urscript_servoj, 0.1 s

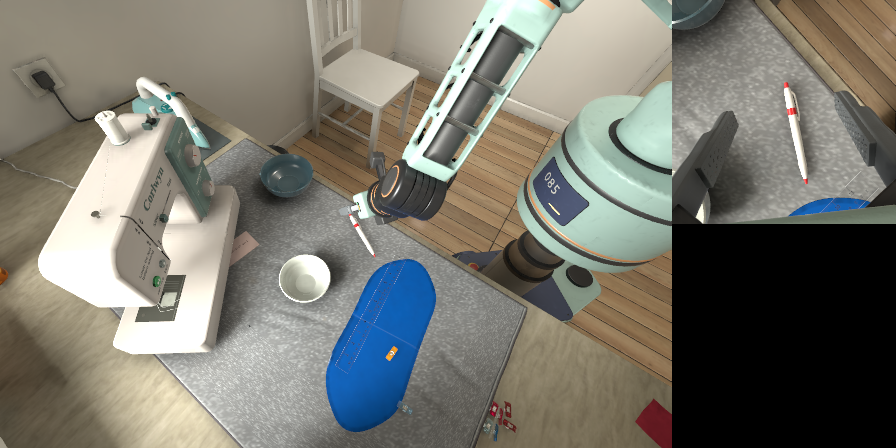R joints 6 59 23 96 105 -56 142, 623 -14 117, 14 -53 -83, -97 -26 0, 80. Torso joints 206. Camera 755 386 658, -10 -55 -83, -99 14 3
servoj([0.1015, 1.0217, 0.4092, 1.6739, 1.8285, -0.9699, 2.4860])
rq_move(0)
set_torso([0.206])

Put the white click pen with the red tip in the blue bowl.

servoj([0.0066, 1.0701, 0.3557, 1.6557, 1.7773, -1.0347, 2.5899])
rq_move(99)
